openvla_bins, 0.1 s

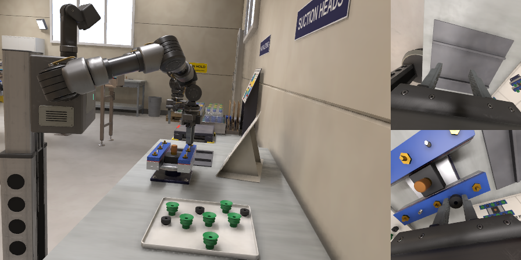R -24 45 1454, -7 98 18, 30 -15 94, 28. L -106 -44 1817, -7 98 17, 99 9 -7, 61. Base. Camera 450, 7 -98 -18

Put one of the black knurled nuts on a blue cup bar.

128 131 128 128 128 128 0 128 128 128 128 128 128 141 128 128 128
